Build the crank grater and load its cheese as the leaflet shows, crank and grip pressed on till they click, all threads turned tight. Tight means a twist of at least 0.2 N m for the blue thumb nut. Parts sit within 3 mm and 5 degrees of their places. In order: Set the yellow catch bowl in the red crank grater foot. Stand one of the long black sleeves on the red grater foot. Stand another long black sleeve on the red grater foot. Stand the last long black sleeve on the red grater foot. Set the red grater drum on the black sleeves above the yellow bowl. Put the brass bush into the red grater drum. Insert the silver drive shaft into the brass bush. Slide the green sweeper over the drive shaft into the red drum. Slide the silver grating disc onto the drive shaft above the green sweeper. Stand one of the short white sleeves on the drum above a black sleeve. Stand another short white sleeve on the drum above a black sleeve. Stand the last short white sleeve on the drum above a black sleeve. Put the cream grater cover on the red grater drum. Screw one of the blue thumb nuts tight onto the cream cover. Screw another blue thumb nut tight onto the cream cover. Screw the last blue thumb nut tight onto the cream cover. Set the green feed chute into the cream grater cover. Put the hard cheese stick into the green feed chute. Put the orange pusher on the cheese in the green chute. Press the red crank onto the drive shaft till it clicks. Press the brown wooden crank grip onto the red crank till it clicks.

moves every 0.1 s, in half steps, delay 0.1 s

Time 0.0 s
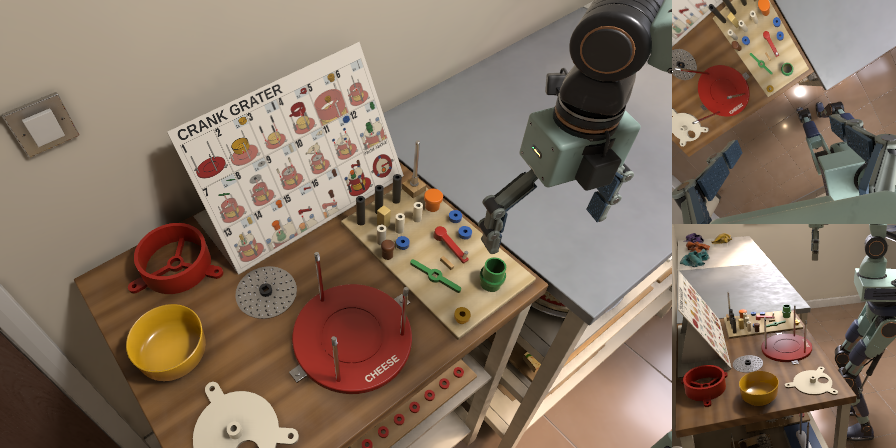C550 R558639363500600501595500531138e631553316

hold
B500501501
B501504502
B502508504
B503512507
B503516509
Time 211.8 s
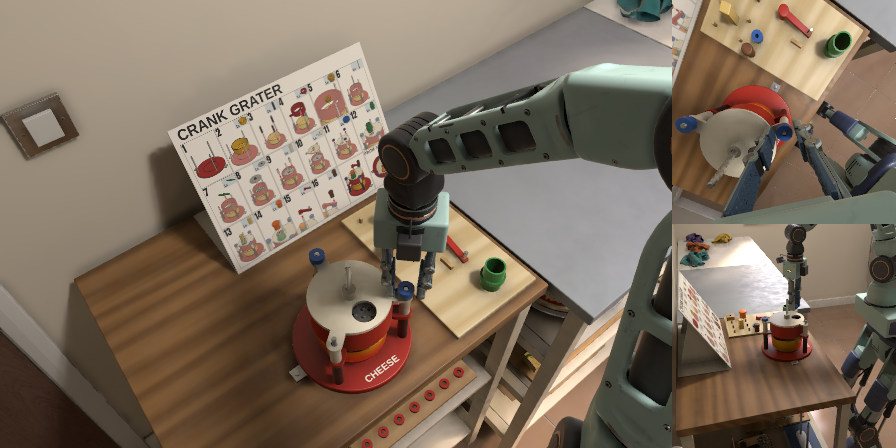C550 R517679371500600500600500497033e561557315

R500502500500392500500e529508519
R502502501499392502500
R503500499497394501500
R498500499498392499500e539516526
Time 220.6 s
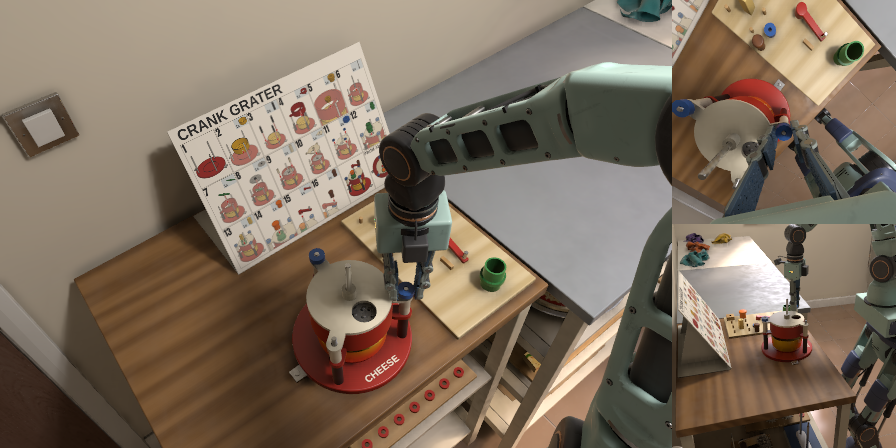C550 R517680371500600500600500492025e562557316

R499498502501606498500
R499498502501606498500e488498493
R499498502501606498500
R499498502501606498500
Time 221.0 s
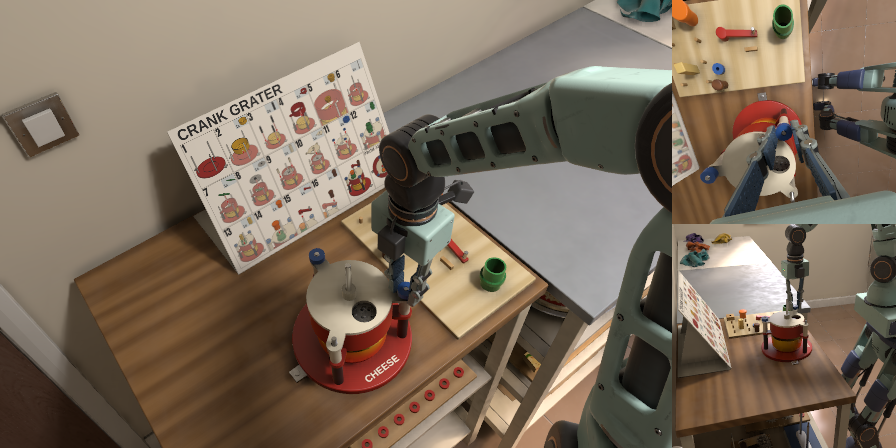C550 R517680371500600500571500430025e558556314

R499498502501606498500
R499498502501606498500
R499498502501608498500
R499498502501600498500
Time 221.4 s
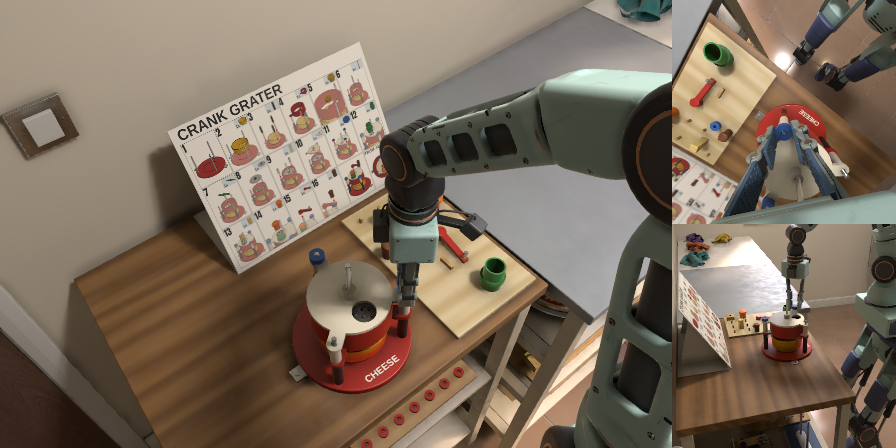C550 R517680371500600500498500400025e555556312

R499498502501564498500e500500500
R499496502501520498500
hold
hold
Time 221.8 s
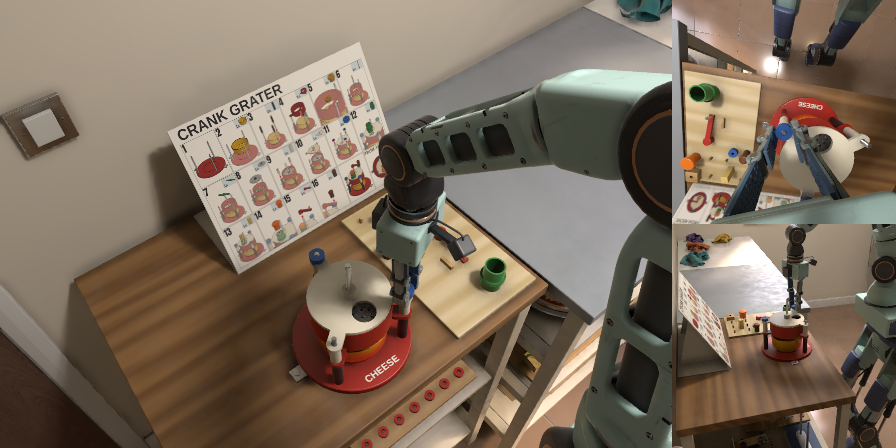C550 R517680371500600500452500412025e554556312

R499496502500454500510
R499498502500410500507
R502498501500392500500
R501502498498390499500
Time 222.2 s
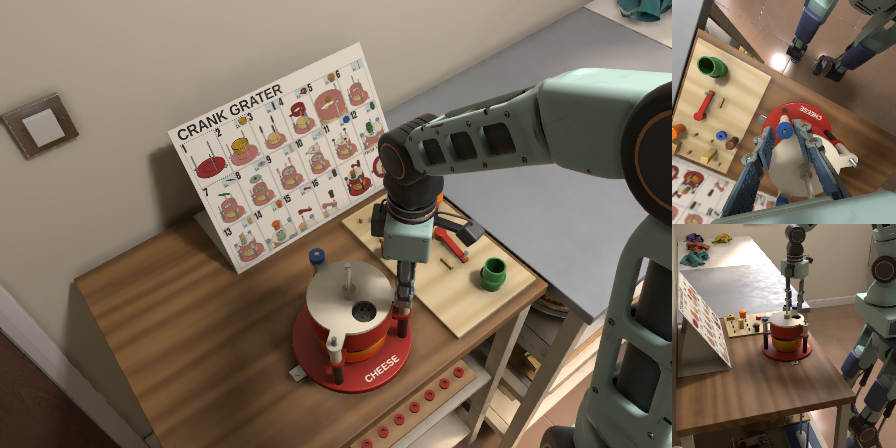C550 R517679371500600501493501400034e555556312

R501502498498394499500e515502511
R500500500500392500500
R502500501499392502500
R501500498497392501500
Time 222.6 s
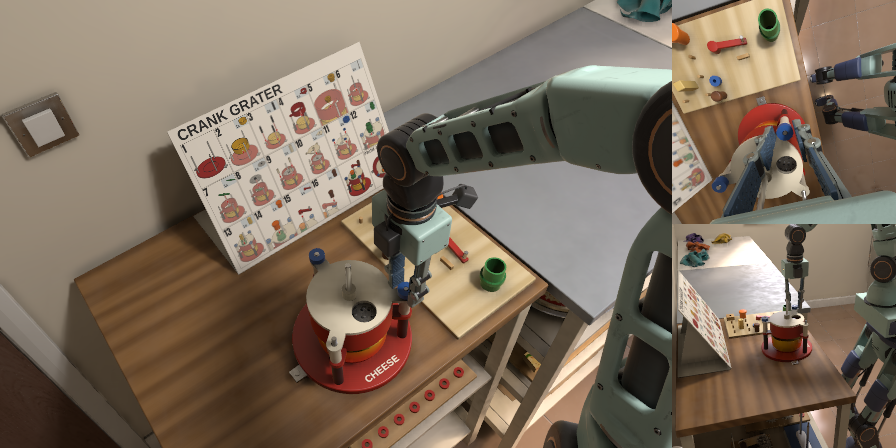C550 R517679371501600501567500426033e557556313

R500500500498392499500e519504511
R500500500500392500500
R500500500499392502500
R500500500497392501500e524506515
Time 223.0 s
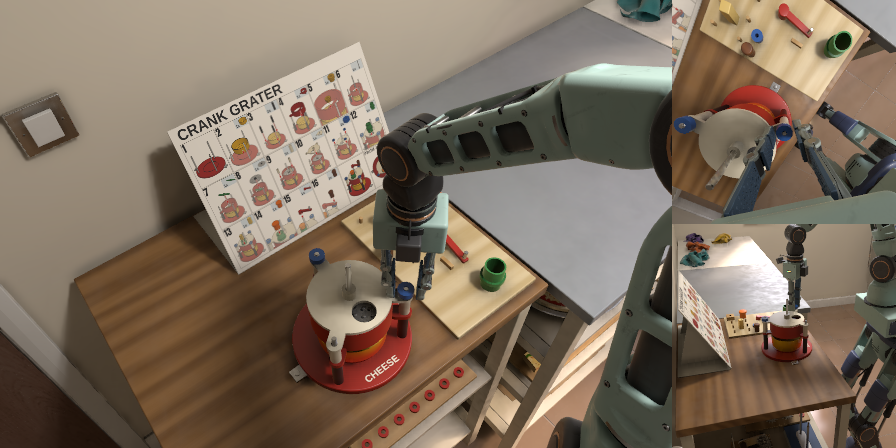C550 R517679371501600501600500498033e561557315

R500502500498394499500
R500502500500394500500e531510520
R501500498499394502500
R501500498497394501500
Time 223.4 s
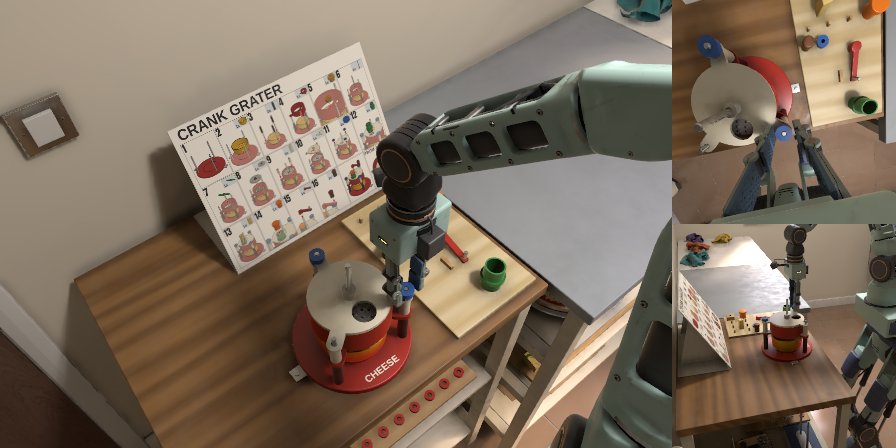C550 R517679371501600501572499569033e566559319

R500500500498392499500e542520529
R499500502500392500500
R500500500499392502500
R501502498497392501500
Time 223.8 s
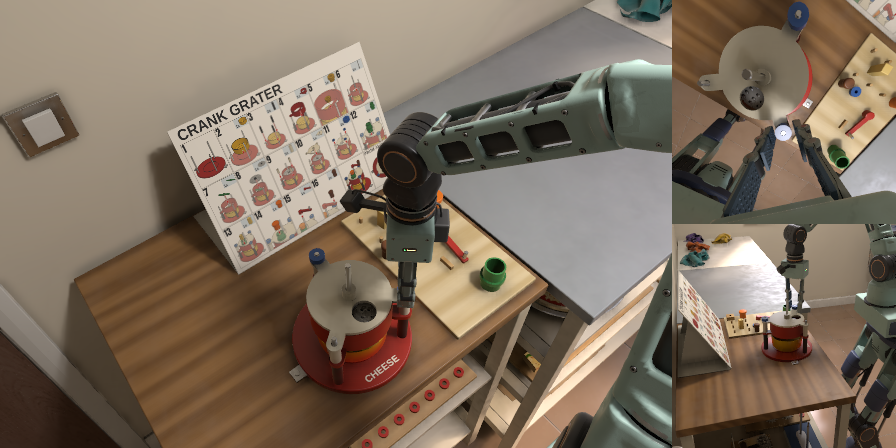C550 R517679371501600501498499600033e575563324

R500502500498394499500e550536541
R500500500500394500500
R500500500499394502500
R500500500497394501500
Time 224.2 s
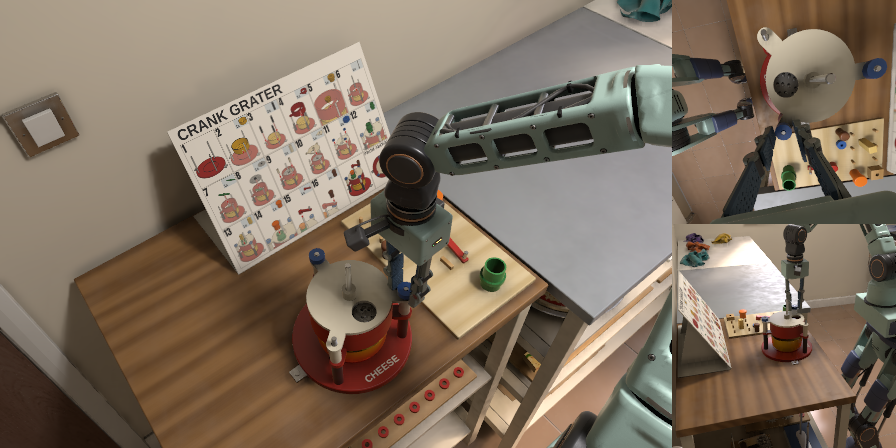C550 R517679371501600501427500569033e586570332

R500500500498394499500
R500502500500408500485e533546534
R500502500500484500500
R500500500500562500500
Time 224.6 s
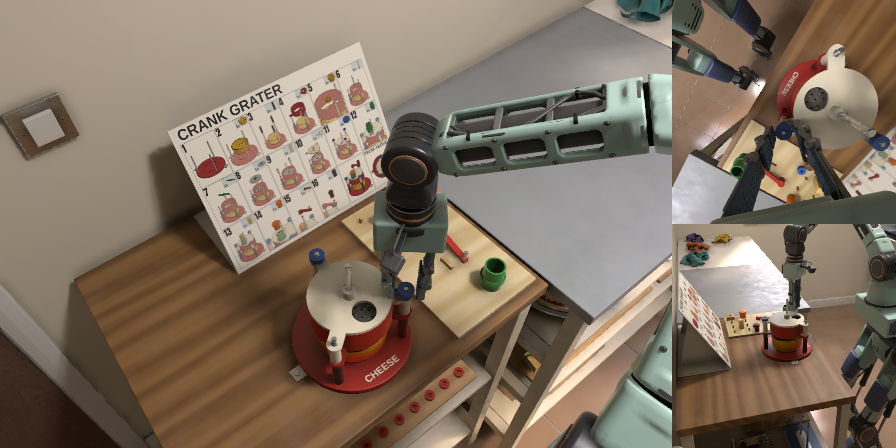C550 R517679371501600500400501509033e594580340

R498500499501600498500
R499500497503610499500
R498498499503610499500e457454459
R498498499501608498500
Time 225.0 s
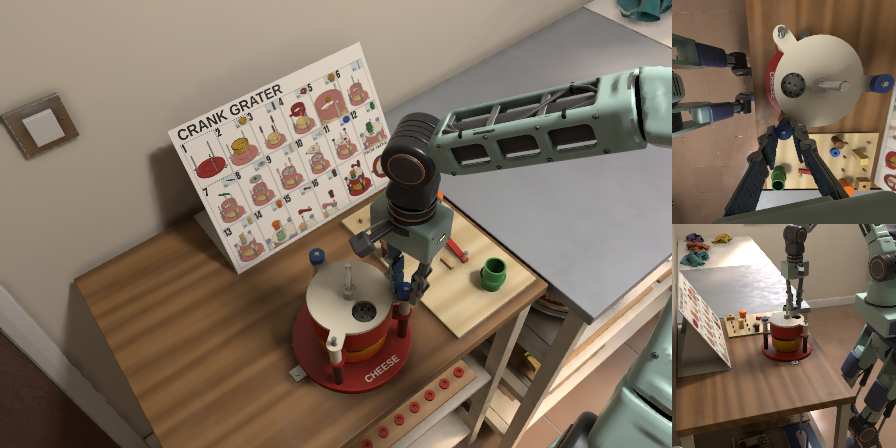C550 R518680371500600500430500571024e587572334

R498498499503608499500
R498498499503606499500
R497498501503608499500
R497498501503606499500e454476469
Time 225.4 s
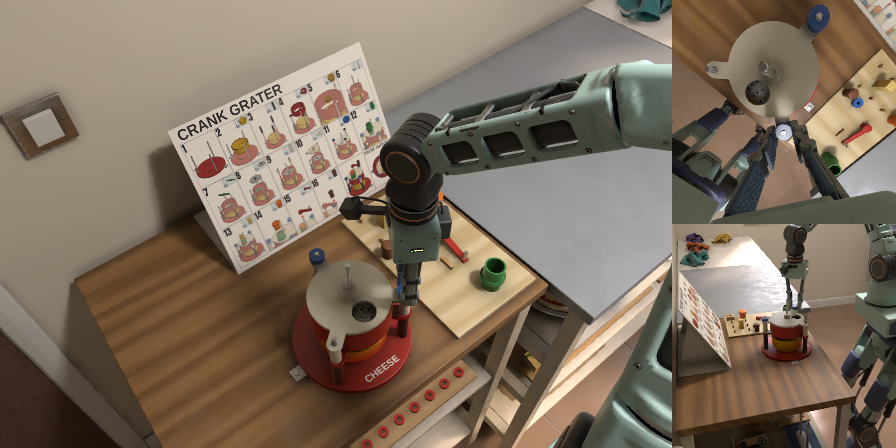C550 R518680371500600500503500600024e577564326

R497498501503608499500
R497498501503606499500
R497498503503606497500
R498498504502606496500
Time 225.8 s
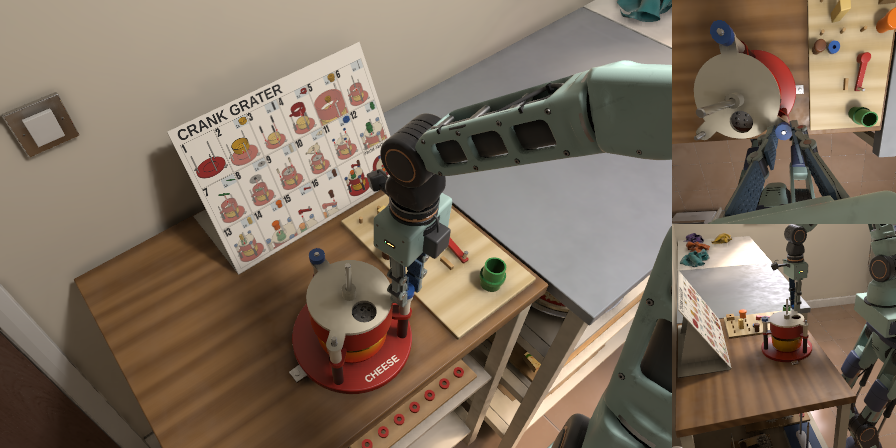C550 R518680370500600500574501567024e568559320

R498498504502608496500e472492484
R498498504503608497500
R498498504503608499500
R498498504501606498500
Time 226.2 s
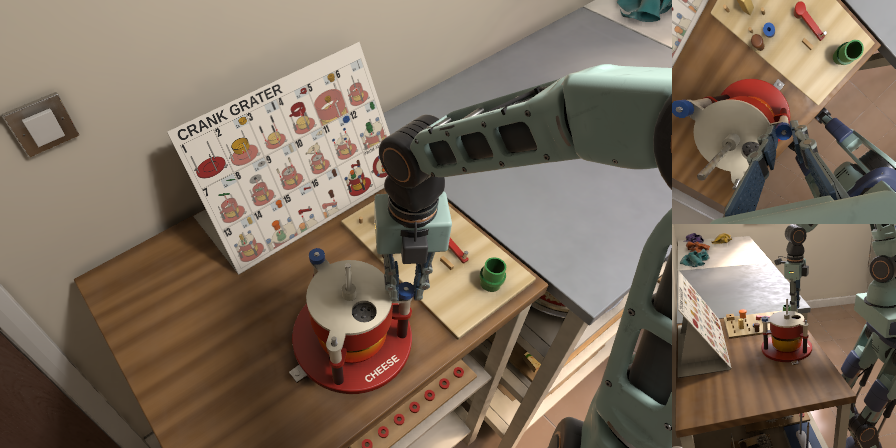C550 R517680370500600500600500502024e562557316

R500498504501608498500e485496494
R500498504502608496500
R500498504502606496500
R501498503501608498500
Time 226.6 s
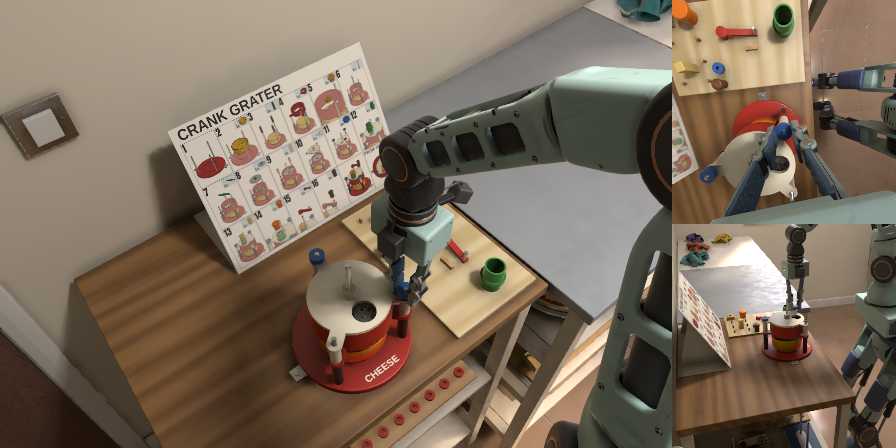C550 R517680370500600500564500423024e558556314

R501498503501606498500
R501498503501608498500
R501498503501606498500e494500498
R501498503501602498500
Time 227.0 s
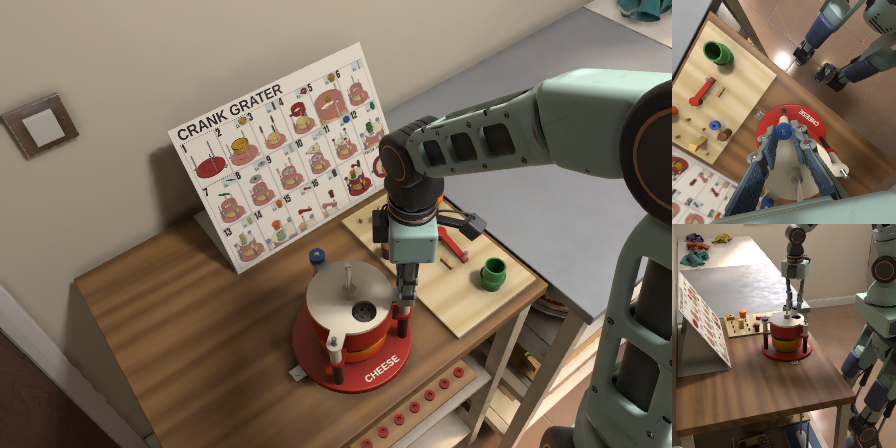C550 R517680371500600500489500401024e555556312

R502498501501562498500
R502498501501524498500
hold
hold
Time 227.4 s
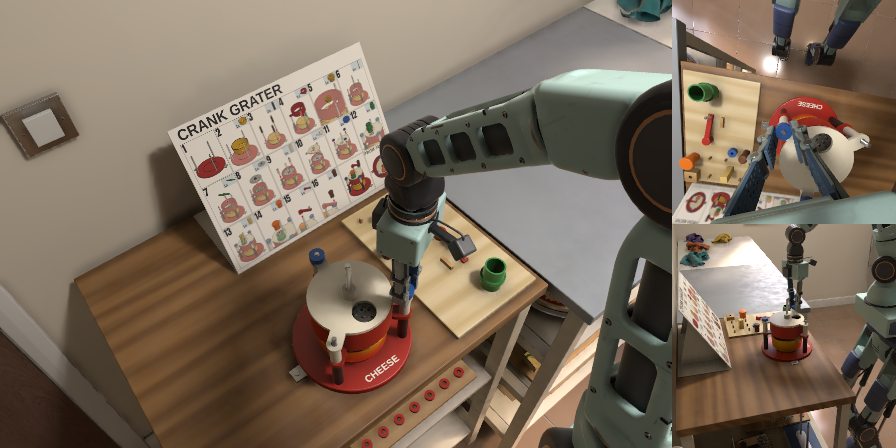C550 R517680371500600500452500412024e554556312

R502498501501454498510
R502498501501410498509
R500498500501394498500
R500500500500392500500e514502508
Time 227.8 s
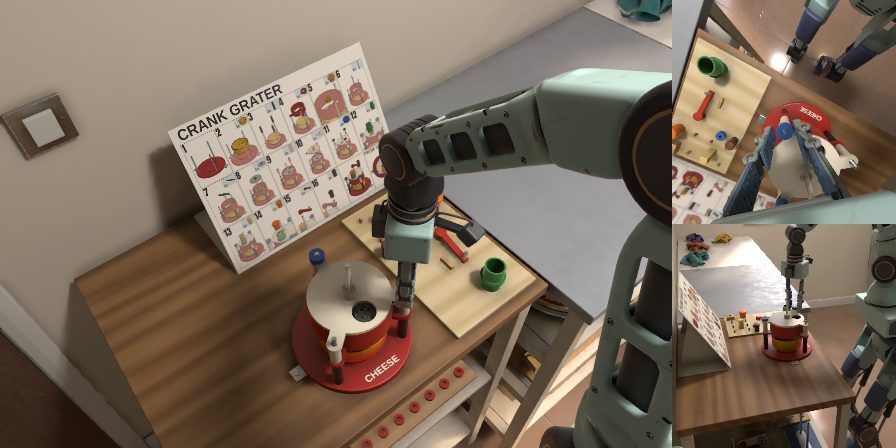C550 R517679371500600500493501400033e555556312

R501500498498392499500
R503502499497392501500
R498500499499392502500
R500500500500394500500
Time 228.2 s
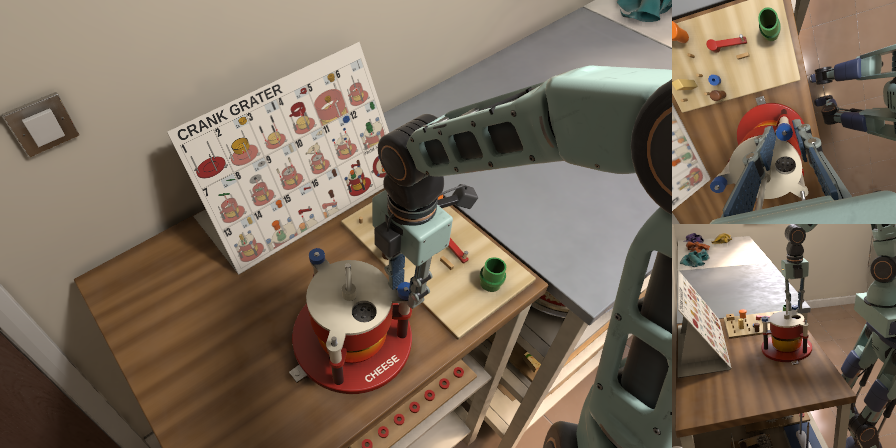C550 R517680371500600500568500426033e557556314

R500500500500394500500e519504511
R500500500497394501500
R500500500497392501500
R500500500500392500500
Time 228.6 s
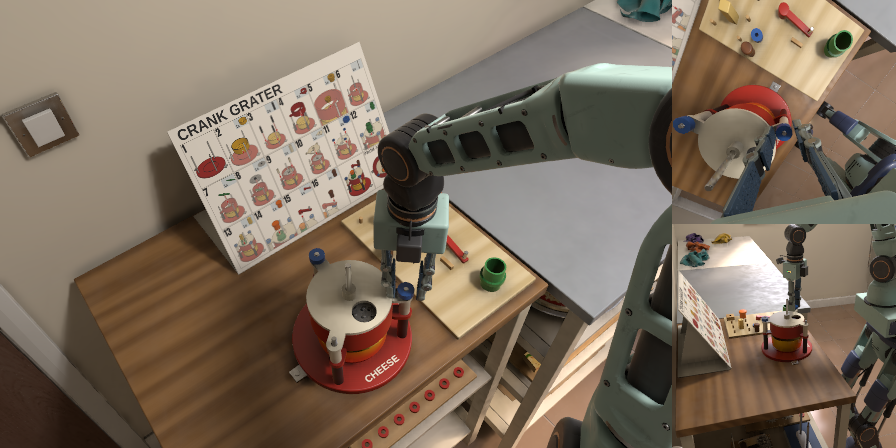C550 R517679371500600500599500487033e561557315

R500500500500394500500e526508516
R500500500498394499500
R500502500497392501500
R500502500499394502500e538514523
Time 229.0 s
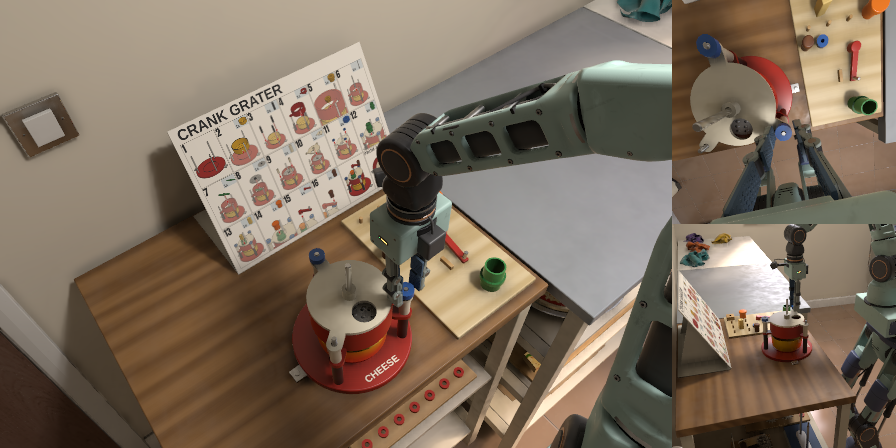C550 R517679371501600500578499563033e566559319

R501500498499394502500
R500500500500392500500
R500500500498392499500e548528536
R500500500498392499500
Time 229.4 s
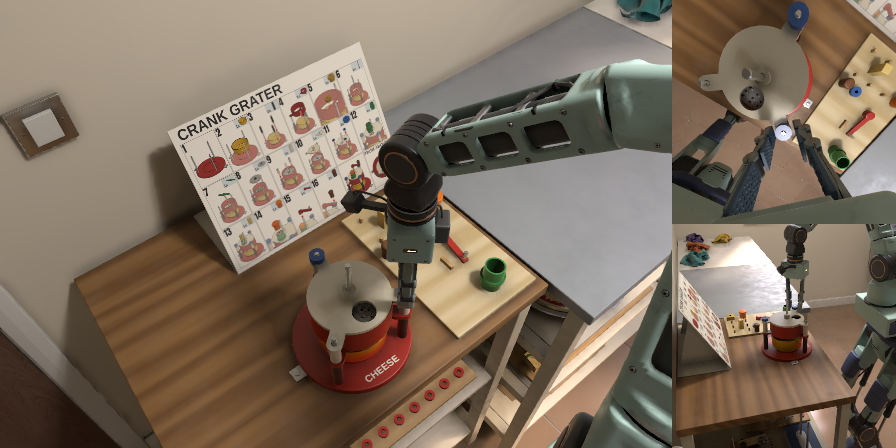C550 R517680371501600501499499600033e574562324

R502500501499392502500
R499502497499392502500e550540539
R498502499498394499500
R499500502498394499500
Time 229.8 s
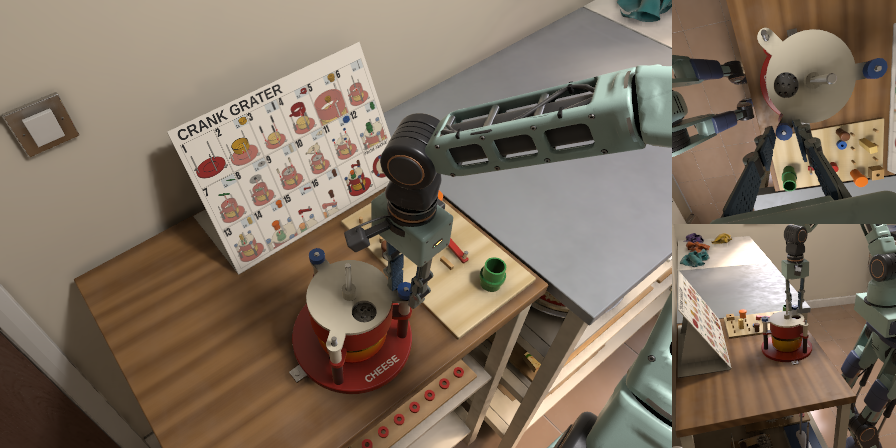C550 R517680371500600500427500569033e585570332

R500500500499392502500
R501500498499408502485
R501502498500484500500e507512509
R500502500501562498500
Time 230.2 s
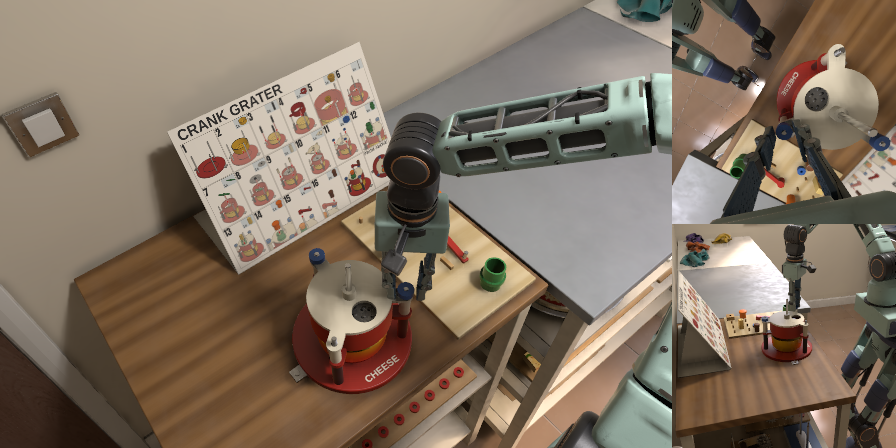C550 R517679371500600500400500507028e594579340

R500500500501602498500
R500500500501608498500
R500500500501608498491
R500500500501606498500
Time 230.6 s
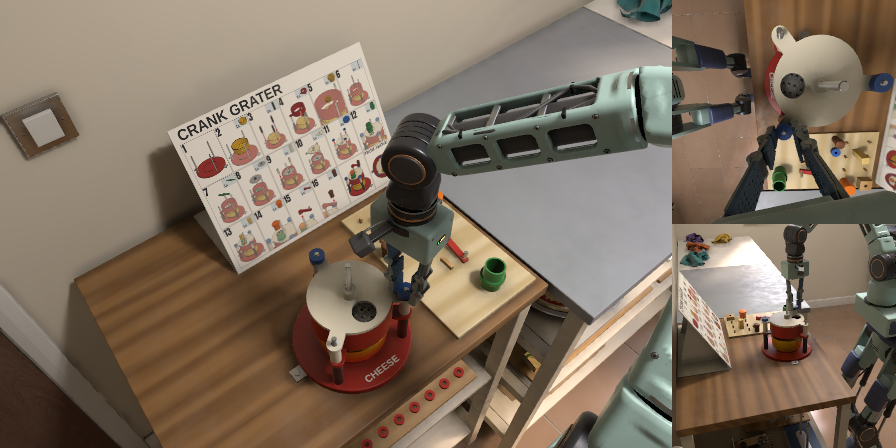C550 R517680371500600500430500572025e587571334

R500500500501608498500e452466464
R500500500501606498500
R499500502501606498500
R499500502501606498500
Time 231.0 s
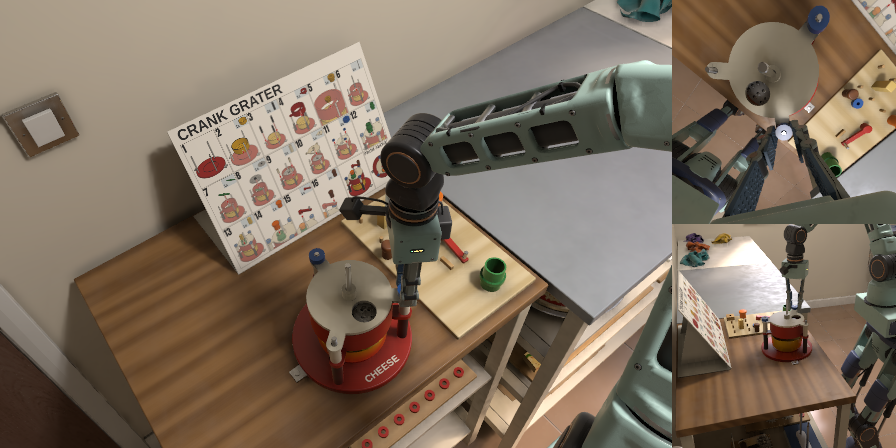C550 R517680371500600500494500600025e577564326

R499500502501606498500e457480475
R499500502501606498500
R499500502501608498500
R499500502502608496500e469490480
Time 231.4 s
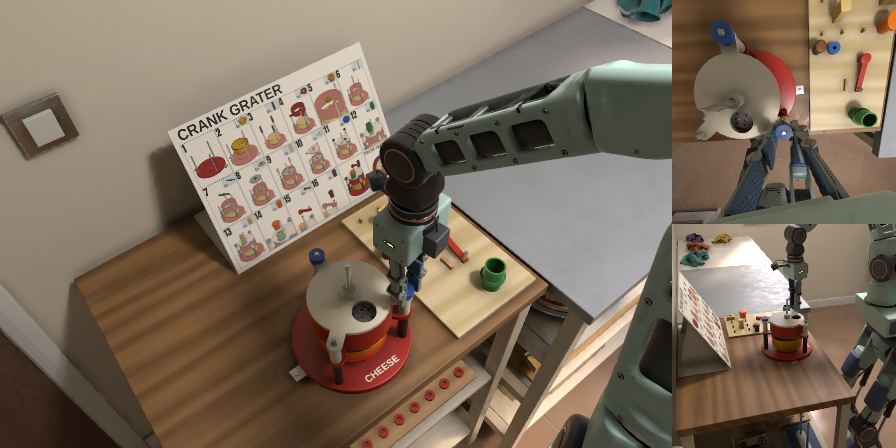C550 R517680371500600500574500567025e568559320

R499500502502608496500
R499500502503608499500
R499498502503606499500
R499498502502604496500
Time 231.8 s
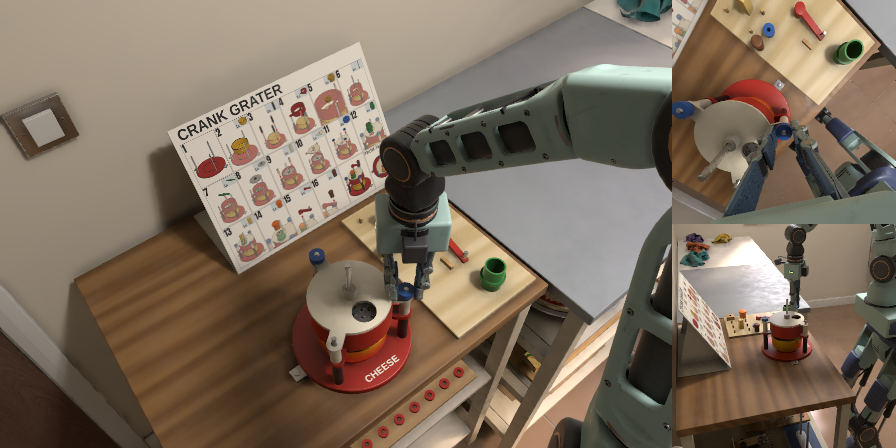C550 R517680371500600500600500492025e561557316

R499498502502608496500e487498494
R499498502501606498500
R499498502501606498500
R499498502501606498500
